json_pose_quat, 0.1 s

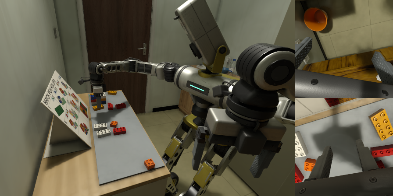R 414 -411 892, 1 -1 -100, -30 -95 0, 43. L 400 300 1075, 0 0 -100, -75 66 0, 110. Base. Camera 677 380 1331, -55 -71 -43, -81 59 6
{"right": {"position": [0.414, -0.411, 0.892], "rotation": [0.002, 0.988, -0.153, 0.003], "gripper": 0.043}, "left": {"position": [0.400, 0.300, 1.075], "rotation": [0.002, 0.409, -0.912, -0.001], "gripper": 0.110}, "base": [0.000, 0.000, 0.000]}

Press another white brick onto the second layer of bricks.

{"right": {"position": [0.424, -0.364, 0.881], "rotation": [-0.001, 0.987, -0.161, 0.000]}, "left": {"position": [0.399, 0.300, 1.075]}}
